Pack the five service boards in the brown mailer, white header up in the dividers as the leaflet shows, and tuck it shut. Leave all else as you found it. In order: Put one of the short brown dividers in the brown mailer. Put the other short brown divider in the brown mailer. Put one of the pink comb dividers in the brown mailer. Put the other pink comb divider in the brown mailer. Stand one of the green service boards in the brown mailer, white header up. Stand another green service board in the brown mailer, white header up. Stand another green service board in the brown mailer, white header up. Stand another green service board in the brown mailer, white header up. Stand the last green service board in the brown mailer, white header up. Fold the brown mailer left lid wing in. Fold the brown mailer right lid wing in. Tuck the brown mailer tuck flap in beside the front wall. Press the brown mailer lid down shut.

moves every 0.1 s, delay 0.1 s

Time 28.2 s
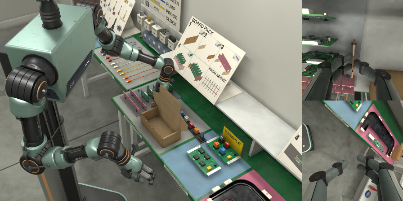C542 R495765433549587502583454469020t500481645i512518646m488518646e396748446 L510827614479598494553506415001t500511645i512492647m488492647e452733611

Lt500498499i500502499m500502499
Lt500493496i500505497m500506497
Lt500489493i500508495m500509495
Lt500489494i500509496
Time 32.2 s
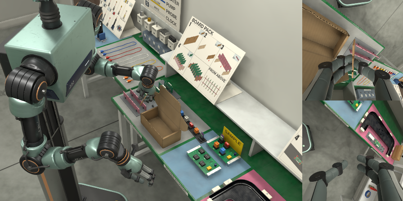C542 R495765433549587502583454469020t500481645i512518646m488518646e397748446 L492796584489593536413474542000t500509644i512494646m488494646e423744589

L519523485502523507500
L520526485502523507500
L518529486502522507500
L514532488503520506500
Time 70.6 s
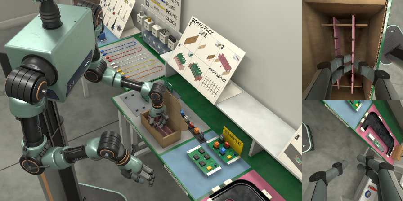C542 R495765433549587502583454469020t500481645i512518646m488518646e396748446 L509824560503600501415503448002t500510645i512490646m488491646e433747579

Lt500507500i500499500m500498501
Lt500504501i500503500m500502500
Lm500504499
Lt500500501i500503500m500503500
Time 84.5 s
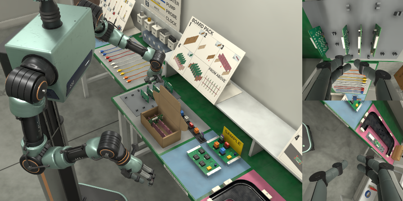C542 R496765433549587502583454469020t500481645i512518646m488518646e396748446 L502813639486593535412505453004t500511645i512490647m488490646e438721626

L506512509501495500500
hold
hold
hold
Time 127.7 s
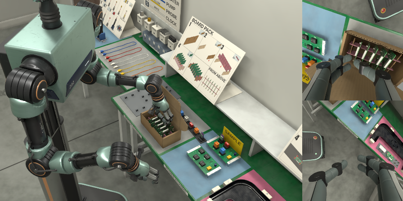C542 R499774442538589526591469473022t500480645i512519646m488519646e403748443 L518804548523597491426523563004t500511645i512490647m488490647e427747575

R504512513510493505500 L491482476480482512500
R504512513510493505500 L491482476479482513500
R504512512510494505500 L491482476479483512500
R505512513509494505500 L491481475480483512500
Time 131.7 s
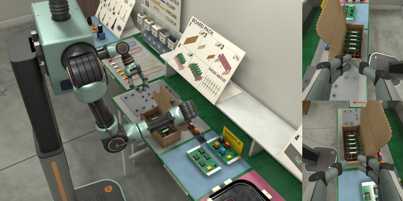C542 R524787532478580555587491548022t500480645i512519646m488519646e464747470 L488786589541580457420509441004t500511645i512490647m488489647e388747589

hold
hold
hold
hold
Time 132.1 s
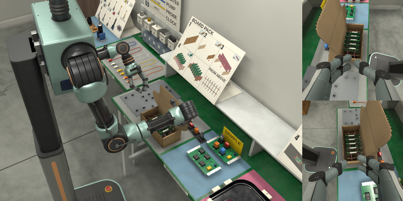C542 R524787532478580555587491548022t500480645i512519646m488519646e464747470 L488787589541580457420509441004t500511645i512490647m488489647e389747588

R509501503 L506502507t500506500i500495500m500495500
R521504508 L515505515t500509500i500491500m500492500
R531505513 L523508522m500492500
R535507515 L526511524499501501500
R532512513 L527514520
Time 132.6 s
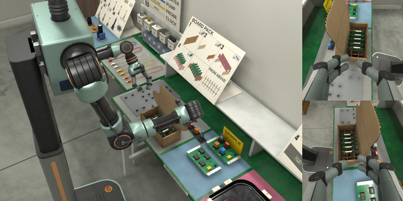C542 R532789535477580556587491548022t500480645i512519646m488519646e471744474 L494789594541580457420509441018t500519645i512483646m488483647e395747593

R524517509499500500500 L525517511
R510519508 L518517500
R498517508 L511516493
R495510505 L504509493
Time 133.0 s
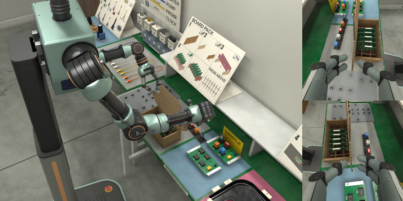C542 R543796540476580555587493548022t500480645i512519646m488519646e482740480 L505796600540580455419507442022t500520645i512481647m488481647e407747596

L500503497
hold
hold
hold
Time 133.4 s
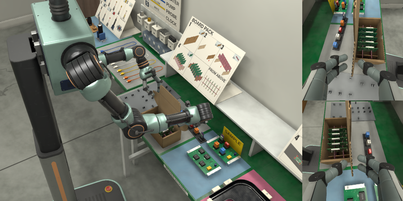C542 R542799541477580555587492548022t500480645i512519646m488519646e482740481 L506799598540580456419508442022t500520645i512481647m488481647e409747594

R499499500
Rt500504500i500495500m500495500 Lt500495500i500505500m500505500
hold
Rt500504500 Li500505500m500505500
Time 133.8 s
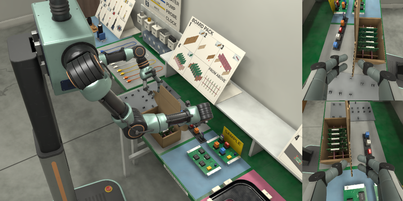C542 R542799541477580555587492548021t500481645i512518646m488518646e482740481 L506799598540580456419508441020t500519645i512482647m488482647e409747594

Rt500504500i500495500m500495500 Lt500495500i500505500m500505500
Rt500504500i500495500m500495500 Li500505500m500505500
Rt500504500i500495500m500495500 Lt500495500i500505500m500505500
Rt500504500i500495500m500495500 Lt500495500i500505500m500505500
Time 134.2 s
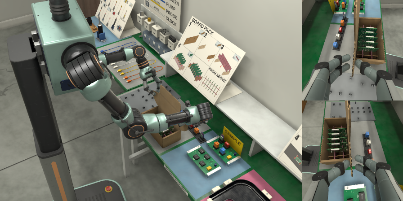C542 R542799541477580555587492548009t500486645i512512647m488512647e482740481 L506799598540580456419508441008t500513645i512488647m488488647e409747594

Rt500504500i500495500m500495500 Lt500495500i500505500m500505500
Rt500505500i500495500m500495500 Lt500495500i500505500m500505500
Rt500501500i500499500m500499500 Lt500495498i500504498m500504498
Rt500509495i500493496m500493496 Lt500486492i500510494m500510494
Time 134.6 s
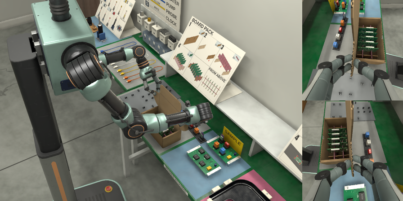C542 R542799541477580555587492548001t500489646i512507647m488507647e482740481 L506799598540580456419508441000t500509646i512492647m488492647e409747594

Rt500518490i500486493m500486493 Lt500478486i500517490m500517490
Rt500524486i500482490m500482490 Lt500477485i500518490m500518490
Rt500522487 Lt500478487i500518491m500518491
R498499498500506500500t500522487i500482491m500482491 L498498500500495500500
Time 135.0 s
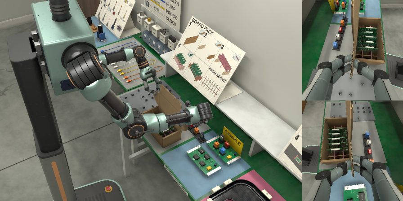C542 R542799542477580555587492548000t500492645i512506646m488506646e482740481 L506799598540580456419508441000t500507644i512493646m488493646e409747594

R496499497500516501500 L496498499499485501500
R494499495500524503500 L493499497497477502500
R492499495500527506500 L492499495495473503500
R492499495499526509500 L492498494493474504500
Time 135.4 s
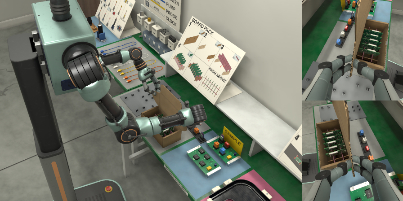C542 R541799541489580559597495525000t500492644i512505646m488506646e475743478 L505799597548580464435504424000t500507644i512494646m488492646e404748590

R492499496499524511500 L493499494491476505500m500520490
R492499498500522512500i500485491m500480489 L495500493489478506500
R490500499500521512500 L495499492489478505500
R489499500500522513500 L495499490488478505500
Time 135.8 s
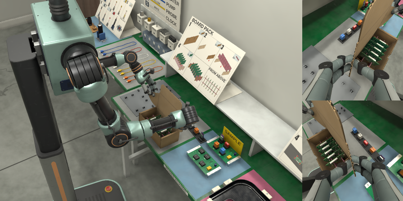C542 R538799540497580560599511491000t500491644i512504646m488507646e466746475 L503799595553580471466489407000t500507644i512495646m488492646e398748584

R488499501501522514500 L496499489487479505500
R488500503502522515500 L498500488485479505500
R489500505502522516500 L500500489485478505500
R490500506502522517500t500523487i500486493m500481491 L501500489484477505500t500477486i500515492
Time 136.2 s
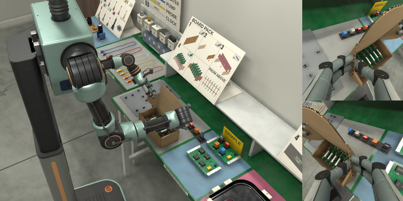C542 R533799540500579561586531460000t500491645i512504645m488507645e460747475 L501799591555579473498469405000t500508645i512495645m488493646e395748578

R491501507503522517500 L502501488483478504500
R490502506504521516500 L501502488484479503500
R488504505506520514500 L498503487485480501500
R486506504507516510500t500526485i500487494 L496506486488484498500i500514494m500518491
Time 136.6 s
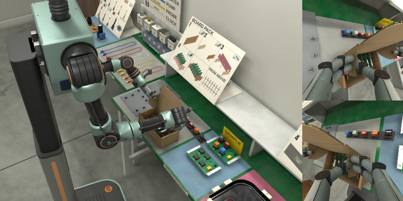C542 R530798543503577564561549438000t500488646i512504645m488507646e456748475 L502798587560576475529451418000t500511646i512495645m488493646e394747572

R485509502508510504500 L494509486492490494500
R488509501507504501500i500485493 L494509488496496494500t500472484i500516493m500519491
R493507501505501501500 L497507492
hold
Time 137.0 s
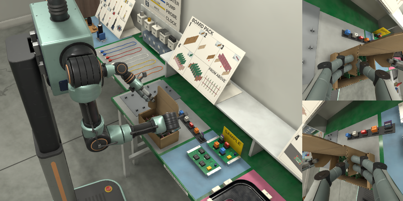C542 R526800542511571570551556435002t500487647i512505644m488507646e447748473 L500800584568571480536444425002t500512647i512494644m488492646e389746566

hold
R498505503
hold
hold
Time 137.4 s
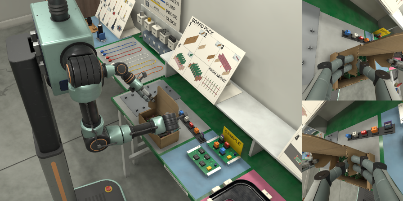C542 R526800542511571570551556435002t500486647i512504644m488507646e447748472 L500800584568571480536444425002t500513647i512494644m488492646e388746565

R496505502 L500505495
R495506502 L498506494496502499500
R493507501503498502500 L497507493497502498500
R492508500 L496508492
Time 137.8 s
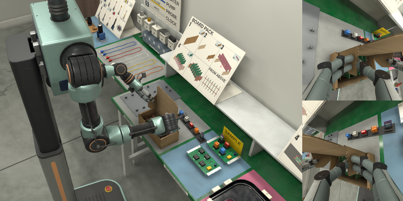C542 R526800542511571570551556435002t500486647i512504644m488507646e446748472 L500800584569570480536444425002t500513647i512494644m488492646e388745565

R492508500503499502500 L497507492497502499500
R493507501 L497507492496502498500
R492508501502498501500 L497507492497502498500
R492508500503498501500 L496507492
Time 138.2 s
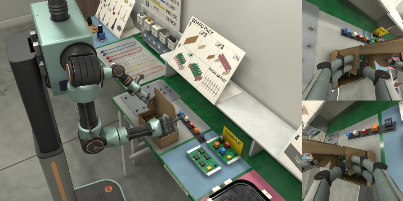C542 R524801541513569572552557436003t500487647i512505644m488507646e444748470 L498801582571568480534443425003t500512647i512493644m488492646e385745564

R492507500 L496507492497503499500
R493507501502498502500 L497506492497503498500
R493507501503497500500 L497506492498503497500
R492508500503497498500 L496507492499503496500
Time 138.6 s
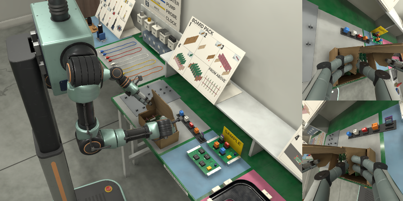C542 R522802540514567573553557437002t500487647i512505644m488506646e441748469 L496802581572566480532443425003t500512647i512493644m488492646e383744563

R492508500504497497500 L496507492501504496500
R492508500504496497500 L496508492502504496500
R493508500504495496500 L496508492502504495500
R493508500503495495500 L496508493502505495500
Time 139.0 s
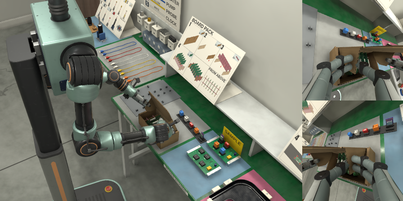C542 R520804539518562576559555441002t500487647i512506644m488506646e438748466 L494804580576562483527445421002t500512647i512493644m488492646e381743561

R493508500503495495500 L496508493503506495500
R493509500503495495500 L496508493503506495500
R494508500502495494500 L497508493504505496500
R494508500502495494500 L497508494504506496500
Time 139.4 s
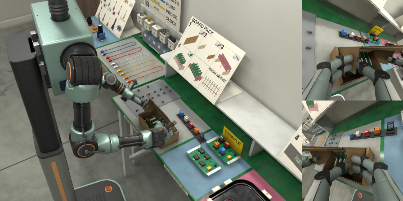C542 R519806538522558579566550445002t500487647i512506644m488506646e436747464 L493806579581557485520449416002t500512646i512493644m488492646e378742560

R494509499502494494500 L496508494505507496500
R494509499501493493500 L497508494506507496500
R495509500501493492500 L497508494506506496500
R495509500501494492500 L497508495506506496500
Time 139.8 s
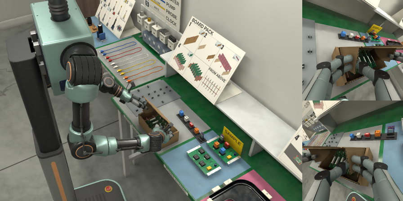C542 R518808537525553581575542449002t500488646i512506644m488506646e435747462 L491808579584553487513458410002t500511646i512492645m488492646e377741560

R495509500501494492500 L497508495506507496500
R495507501501495495500 L498507495504507497500
R496505502
hold
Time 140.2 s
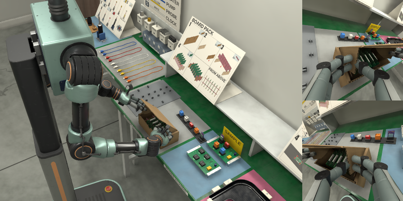C542 R517810536528549582581534452001t500488646i512506644m488506646e434747461 L490810579586549488507465406001t500510646i512492645m488492646e376741560

hold
Rt500519490i500487495m500487494 Lt500477487i500517494m500518492
R497503502t500506498i500496499m500496499 Lt500482490i500513496m500514494
Rt500499500i500501500m500501500 Lt500485493i500510498m500511496
Rt500498500i500502500m500502500 Lt500488494i500508498m500509496
Rt500497499i500503500m500504499 Lt500490495i500507499m500507497
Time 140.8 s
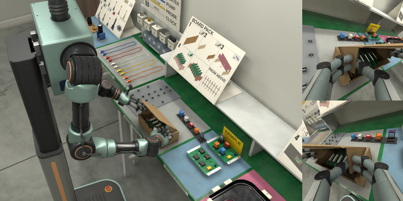C542 R517810536528549583581535452003t500487647i512507645m488507646e434747461 L490810578586549488507465407002t500511646i512492645m488491647e376741560

Rt500496499i500504500m500506500 Lt500491496i500506499m500506498
Rt500489499i500514501m500515500 Lt500492496m500505498
Rt500489500i500519502m500515501 L500501498500502500500t500493497i500505499
Rt500492500i500519501 Lm500504499
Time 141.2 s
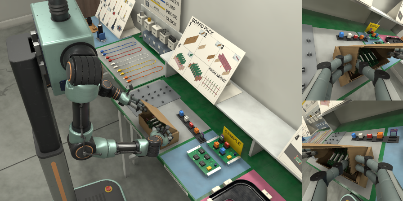C542 R516811536526550583581535454021t500479646i512517645m488517646e435747462 L490810578586549487506464407003t500511646i512491646m488491647e376741560

Ri500507501m500507501 Lt500493497
Ri500499500m500503500 Lt500494497
Ri500496500m500501500
R499499499 Li500504499m500503499
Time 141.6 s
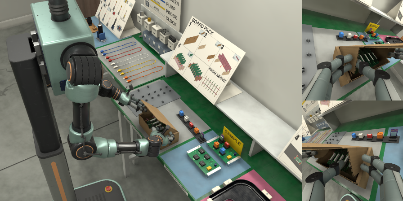C542 R516811536525550583581535454036t500473646i512528647m488526647e435747462 L490810578586549486506464407003t500512646i512492646m488491647e376741560

R499498498i500498500 Lt500494498
R498497495
R496493487
R493487481500499499500
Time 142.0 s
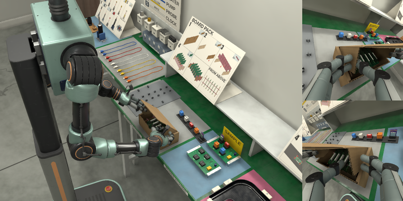C542 R516810535525550583581535454035t500473646i512525646m488526647e434747461 L490810578586549486506464407003t500512647i512492646m488491647e376741560

R491479485500496496500
R488473491499492491500
R484465499499487486500
R483460504499483482500
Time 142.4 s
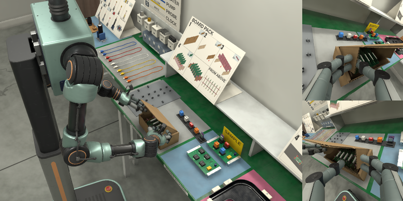C542 R511800529523549584588527461035t500473646i512525646m488526647e430745453 L490810578586549486505464407003t500512647i512492646m488491647e376741561

R483458506499481479500
R483459507499480478500
R484462508499480478500
R486463510498480478500
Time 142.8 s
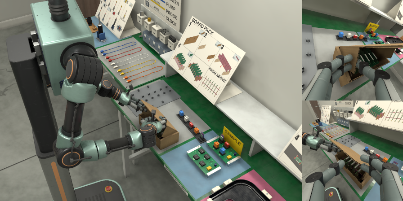C542 R505785532515545588599501483035t500473646i512525646m488526647e425742449 L490810578586549486505464407003t500512647i512492646m488491647e377741561

R487464514498480478500
R489469519499480478500
R495486525499480478500
R500505526499480478500
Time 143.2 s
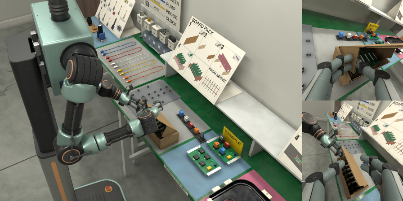C542 R499769539502545589592464516035t500473646i512525646m488526647e424743453 L490810578586549486505464407003t500512647i512492646m488491647e377741561

R504526514498480479500 Lm500502500
R504539502498481480500
R503540503499484483500
R500533511499489488500
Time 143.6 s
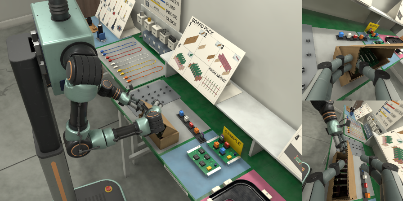C542 R500781544491549587569440541035t500473646i512525646m488526647e431746464 L490811578586549486505464407003t500512647i512492646m488491647e376741561

R498522519499495493500
R497513519
R498507512
R499502503
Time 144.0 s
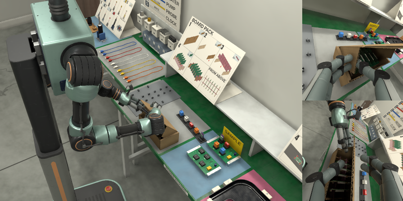C542 R499790552489550586561435545035t500473646i512525646m488526647e433747472 L490811578586549486505464407003t500512647i512492646m488491647e376741561

hold
hold
hold
Rt500502500m500499500 Lt500495498
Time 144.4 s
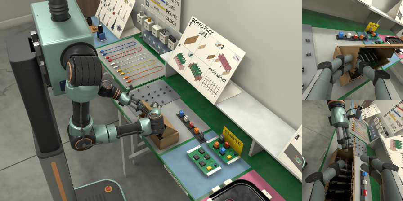C542 R499790552489550586561435545035t500473646i512525646m488526647e433747473 L490811578586549486505464407003t500512647i512492646m488491647e376741561

R501497498501500501500t500506500i500495500m500495500 Lt500497499i500502500m500501500
R503496496502501501500 Lt500501500i500499500m500499500
R504495495t500506500i500495500m500495500 L498500499t500502500i500498500m500498500
R503495496502501501500t500506500i500495500m500495500 L495498500t500503500i500496500m500497500
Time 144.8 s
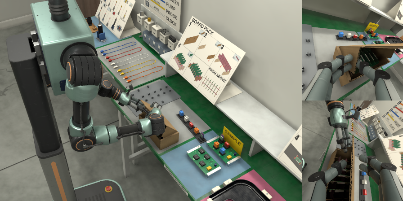C542 R500789551490549587562435544026t500479646i512521647m488522647e433747472 L490811578586549486505464407005t500513647i512492646m488491647e376741561

Rt500506500i500495500m500495500 L488493502t500504500i500496500m500496500
R500499499t500506500i500499500m500495500 L481486504t500507499i500491500m500492499
Rt500506500i500501500m500495500 L478479507498502502500t500514498i500484500m500485499
Rt500506500m500495500 L480472510495503504500t500518498i500480500m500480499
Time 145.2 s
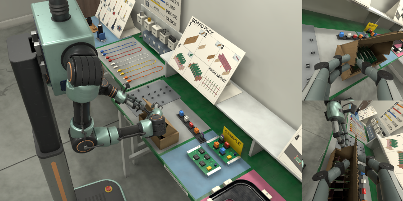C542 R501788550490547588563435543015t500486646i512519647m488516647e434747470 L484807579585550485505464407017t500519647i512485646m488485647e371739561

Rt500506500m500499500 L486462514492505506500t500513499m500485500
Rt500506500 L496457517490507508500
Rt500503498i500497499m500496498 L519468515488508510500
Rt500509495i500491497m500489496 L541485511486509511500
